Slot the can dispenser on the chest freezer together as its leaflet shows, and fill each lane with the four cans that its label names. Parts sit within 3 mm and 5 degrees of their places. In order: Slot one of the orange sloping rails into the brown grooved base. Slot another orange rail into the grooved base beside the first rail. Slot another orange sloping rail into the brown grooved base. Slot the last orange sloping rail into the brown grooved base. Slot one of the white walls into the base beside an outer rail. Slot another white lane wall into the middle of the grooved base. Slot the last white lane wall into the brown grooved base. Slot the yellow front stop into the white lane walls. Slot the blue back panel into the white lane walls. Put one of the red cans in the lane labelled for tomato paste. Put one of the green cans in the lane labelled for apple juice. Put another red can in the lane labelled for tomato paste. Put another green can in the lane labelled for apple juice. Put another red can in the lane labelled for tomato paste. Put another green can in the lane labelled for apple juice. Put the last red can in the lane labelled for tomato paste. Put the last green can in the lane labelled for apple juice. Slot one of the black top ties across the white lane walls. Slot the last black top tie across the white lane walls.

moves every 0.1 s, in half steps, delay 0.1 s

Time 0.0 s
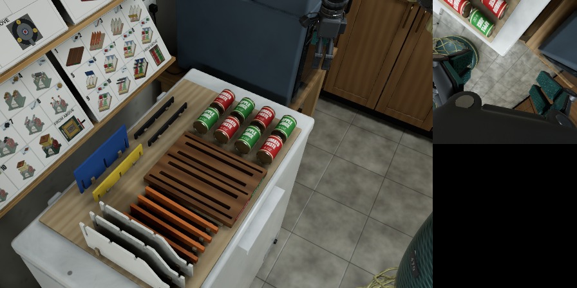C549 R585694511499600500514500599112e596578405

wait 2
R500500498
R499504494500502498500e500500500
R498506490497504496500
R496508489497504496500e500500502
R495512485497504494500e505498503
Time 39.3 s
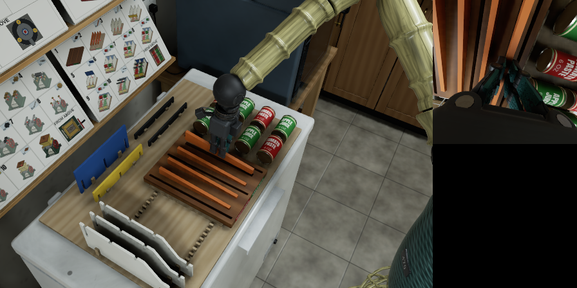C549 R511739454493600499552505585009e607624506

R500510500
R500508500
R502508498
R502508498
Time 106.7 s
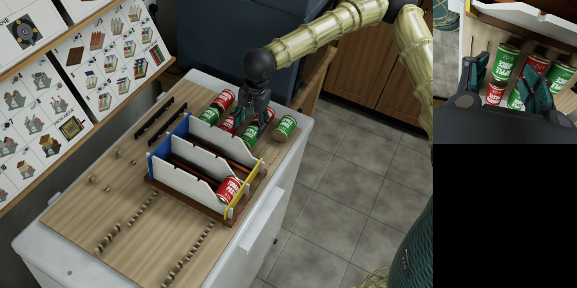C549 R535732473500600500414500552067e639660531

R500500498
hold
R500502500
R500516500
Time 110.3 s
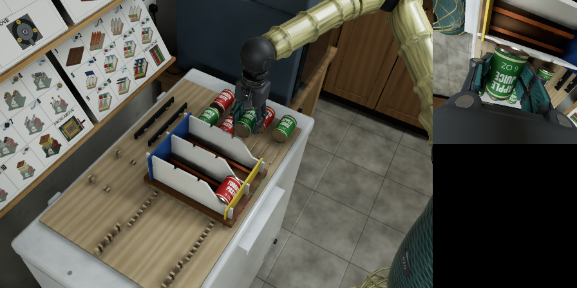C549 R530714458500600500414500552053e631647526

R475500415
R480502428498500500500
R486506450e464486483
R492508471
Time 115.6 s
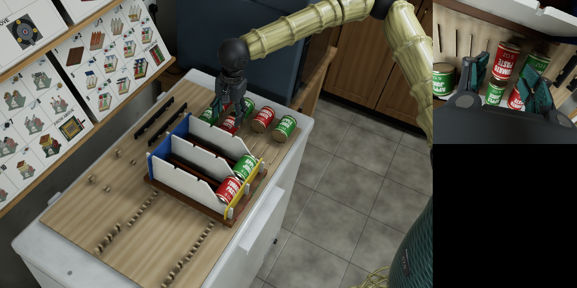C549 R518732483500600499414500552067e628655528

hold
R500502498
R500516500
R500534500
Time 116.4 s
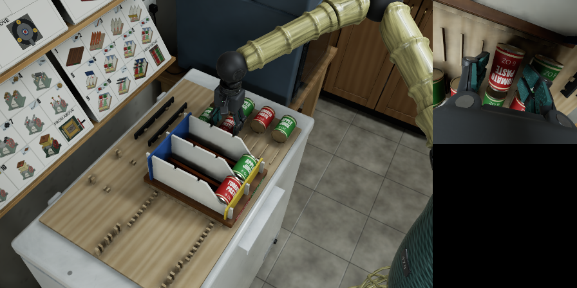C549 R518744484500600500414500552067e626656528

R502520500
R502508498
R500502498
hold
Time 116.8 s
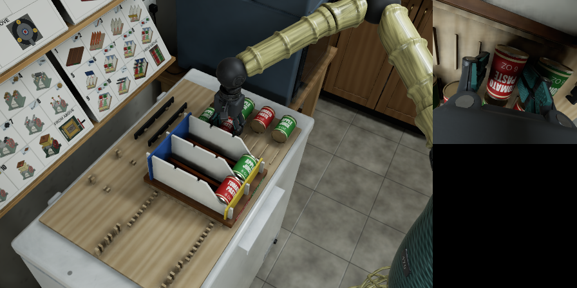C549 R518748483500600500414500552067e625658528

hold
R502498498500500500460
R502498498500500500460
R500498498500500500460
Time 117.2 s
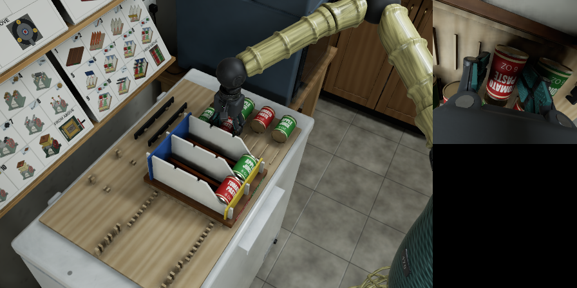C549 R518748483500600500414500552057e625658528

R500500500500500500490
R500500500500500500490
R500500500500500502490
hold
R500500500500500500500
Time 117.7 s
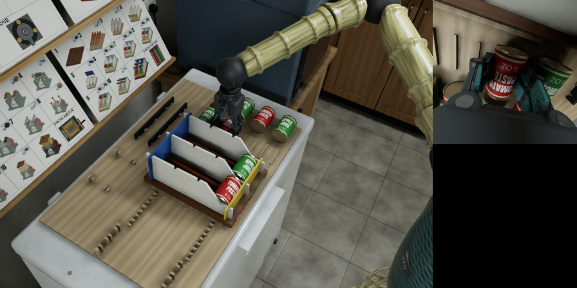C549 R518748483500600500414500552053e625658528

hold
hold
hold
R500480498
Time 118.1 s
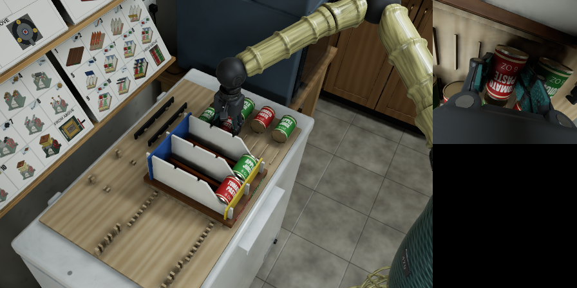C549 R518748484500600500415500552053e625658528

R500458498
R500440498
R501432496
R498428488e503482495
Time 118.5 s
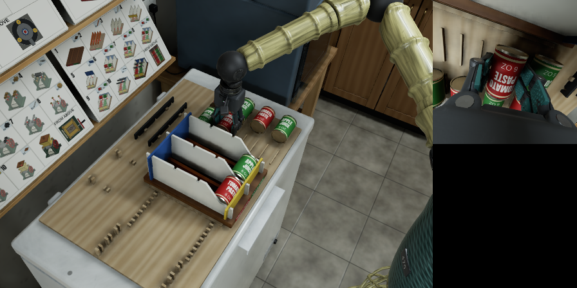C549 R518741484500600500414500552053e626656528

R494424481e498478492
R490418467e489466486
R487412454e482456481
R483426442e471454477
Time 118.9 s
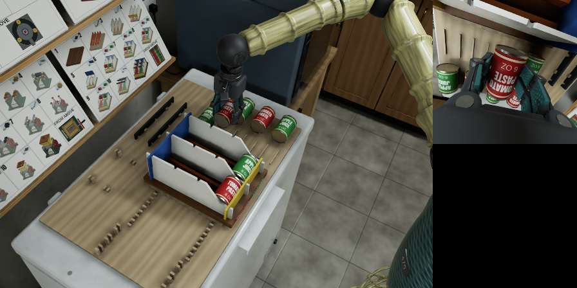C549 R517727481500600500414500552053e626651526

R481450434e463460475
R474476419
R472492406
R470496398
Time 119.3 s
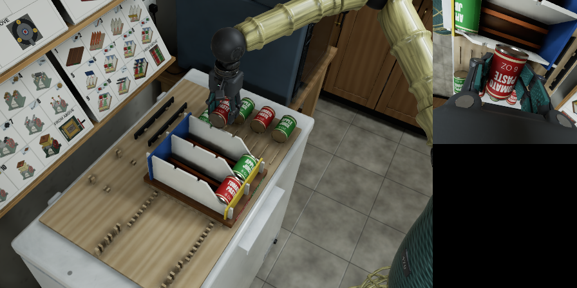C549 R512713465500600500414500552053e618642520

R470496396e435468458
R470496398e434474456
R471500404496500501500e438474453
R475500413e445478458
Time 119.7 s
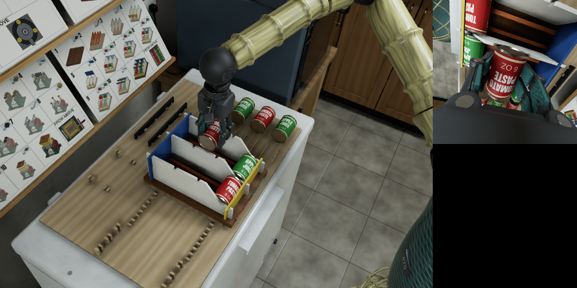C549 R506713443500600500414500552053e603633510

R480500427e452484462
R486506450
R490510471
R495504487
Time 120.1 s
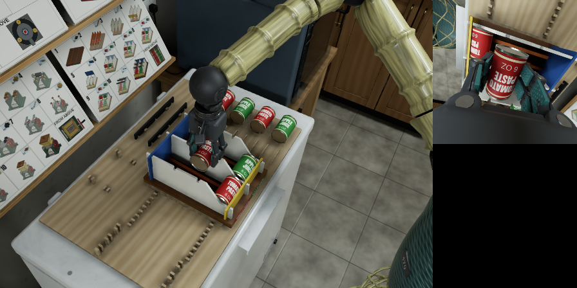C549 R501714428501600499414501552053e592629501

hold
hold
hold
R500504500
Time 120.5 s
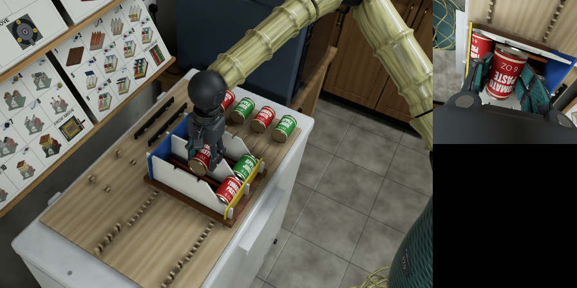C549 R500714426500600499414501552053e591629500

R500512498
R502518498
R502520498
R500530498
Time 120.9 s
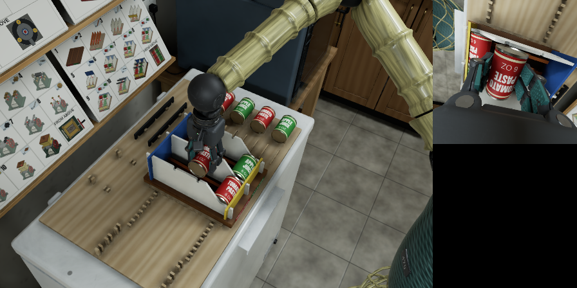C549 R500717426500600499414501552053e590630500

R500540498e488518502
R502548498e486522503
R502550498e486520503
R502552498e486518501
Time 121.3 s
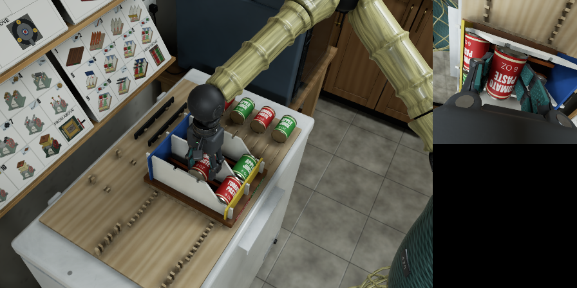C549 R500725426500600499414501552053e588633501

R500550498e486518501
R500540500
R500526500
R502514498
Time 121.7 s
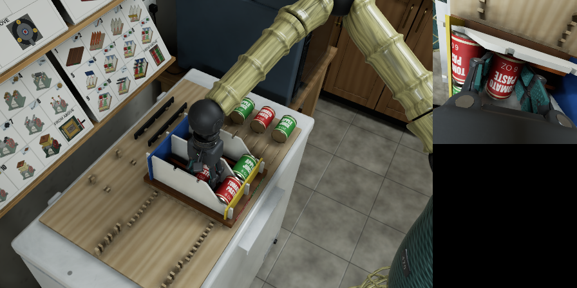C549 R500736426500600499414501552053e585637501

R502508498
hold
hold
hold
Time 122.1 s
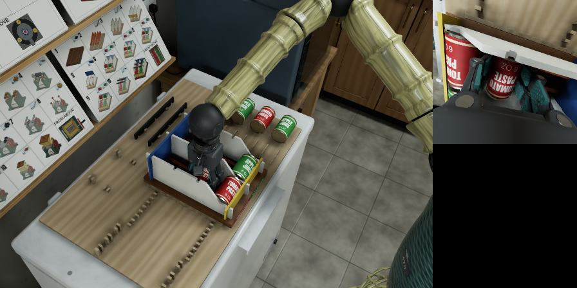C549 R500739426500600499414501552053e584637500

R500500498500500500510
R500500498500500500507
hold
hold
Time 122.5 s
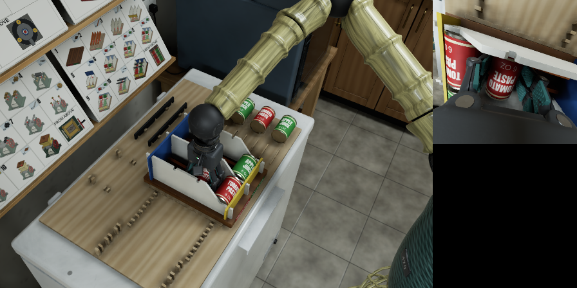C549 R500739426500600499414501552063e584637500

hold
hold
R500480500
R500458500
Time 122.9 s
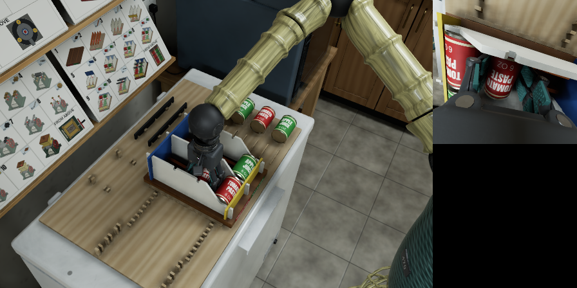C549 R500739426500600499414501552060e584637500

R502442498e517482503
R502434500e519482502
R499432506e521480502
R499432515502500500507e523480504
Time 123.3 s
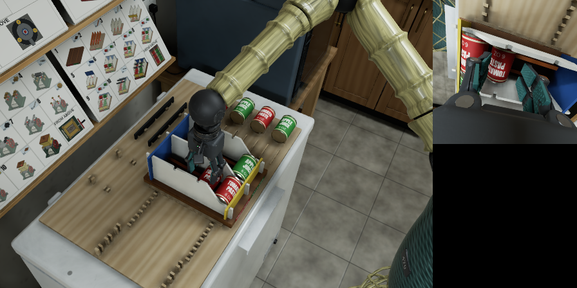C549 R501726426500600499414501552060e588633501

R501446535e529490515
R501464559e537502525
R502484583e544516536
R501494598e547524542
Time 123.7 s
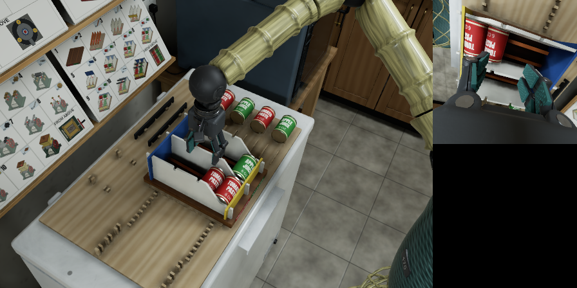C549 R501716436500600499414500552067e594631504

R500498604e546526540
R502500604e546528538
R502502604e543528534
R502502604e541526531
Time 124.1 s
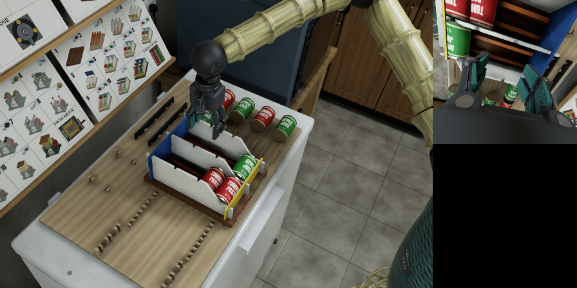C549 R501715458500600499414501552067e605637513

R501504600e538526527
R500510596e533526524
R501532581e522528520
R501554567e514532518
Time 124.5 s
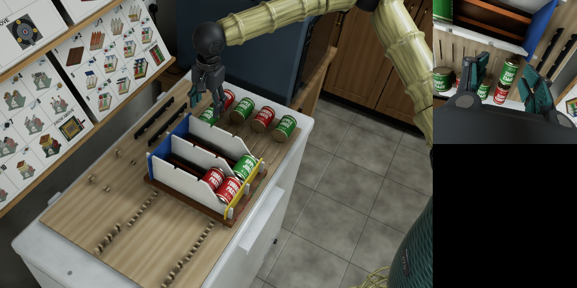C549 R501717480500600499414501552067e613644519

R500564555e507532515
R500556543e504526511
R501538528502500502500
R501524516
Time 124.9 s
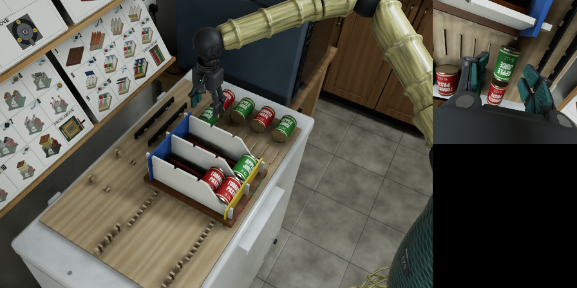C549 R501730492500600499414501552067e615650523

R501510506
R500502502
hold
hold
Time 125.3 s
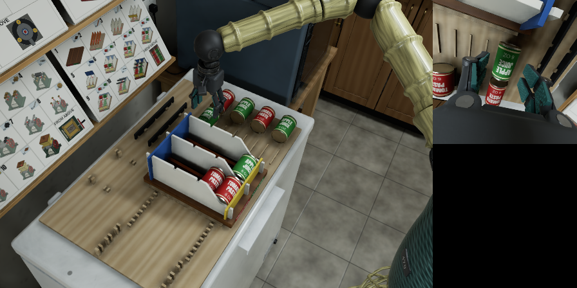C549 R501732493500600500414500552067e616651523

R500516498
R498534500
R498550500
R498556500e488520502
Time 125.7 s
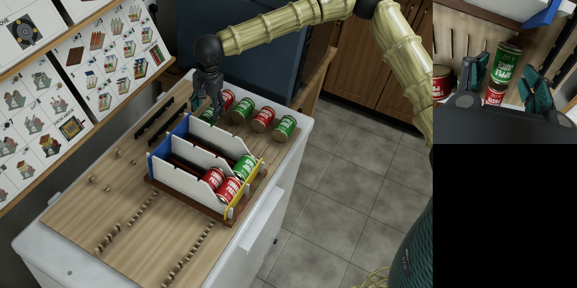C549 R501736493500600500414500552067e615652523

R500550500e490520502
R500536500e494512501
R500518498e496506501
R502506498
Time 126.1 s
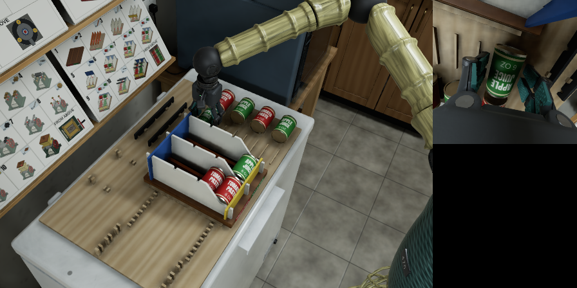C549 R501747494500600500414500552067e612655523

hold
hold
R500500498500500500460
R500500498500500500460
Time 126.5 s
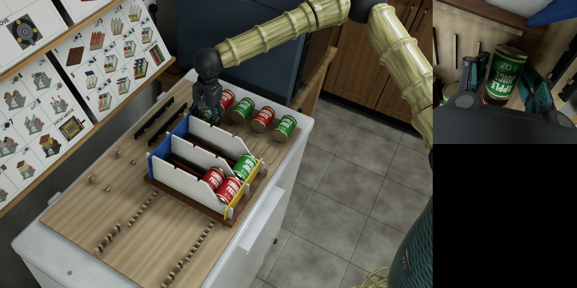C549 R501748494500600500414500552067e612656524

R500498498500500500460
R500498500500500500490
R502498500500500500490
R502498500500500500490
R500498498
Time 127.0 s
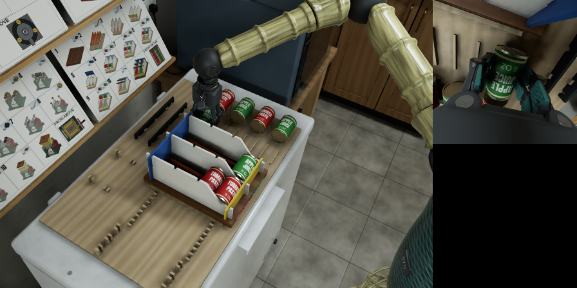C549 R501748494500600500414500552053e612656524

hold
hold
hold
hold
R500478498
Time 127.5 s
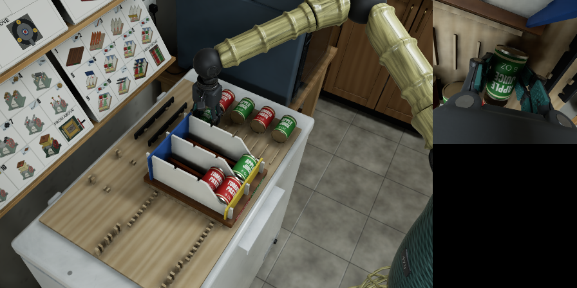C549 R501748494500600500414500552053e612656523

R502458498
R501440496
R502430491e512482498
R504418481e511478496
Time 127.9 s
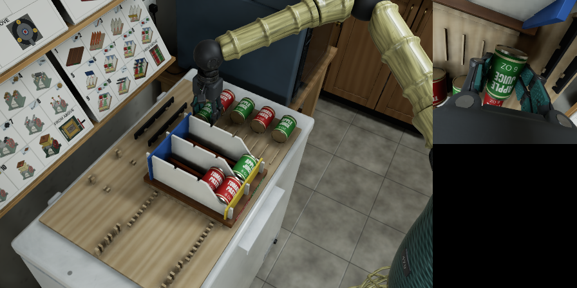C549 R501739493499600500414500552053e614653523

R507408472e511472494
R508404466e508464490
R510414459e506468491
R514440444e500474490
